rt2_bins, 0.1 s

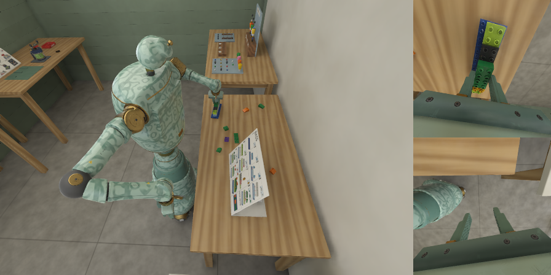R 283 -432 178, 0 -1 -100, 48 -88 1, 50. L 219 516 93, -2 26 -97, -99 -13 -1, 31. Base. Camera 582 -706 1087, -24 62 -74, 95 32 -3

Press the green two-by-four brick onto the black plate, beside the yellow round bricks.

0 128 128 128 128 128 128 139 128 128 128 128 128 128 152 128 128 128
